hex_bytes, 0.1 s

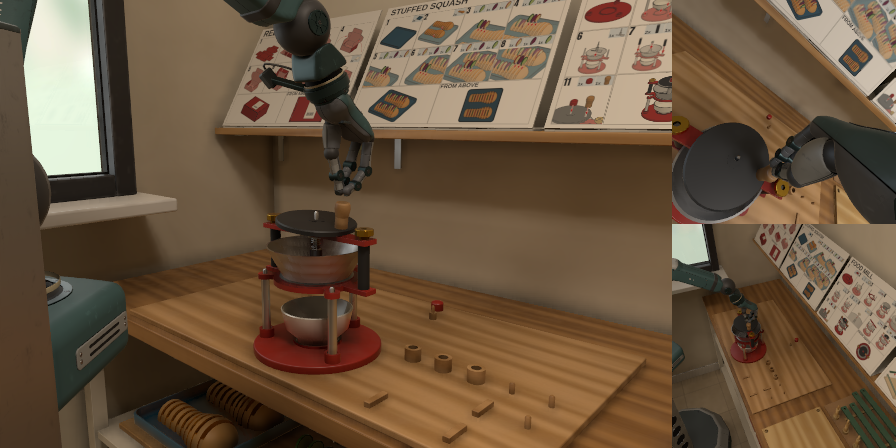R 9 100 854, -13 99 -8, 78 15 61, 0, tips 15 44 124, 24 50 125, 6 50 124. Base. Camera 382, 0 18 98, 100 0 0

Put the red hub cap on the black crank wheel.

81E8657D37EC7FF7DEC2C80177580B80186380D7F5824804800800800
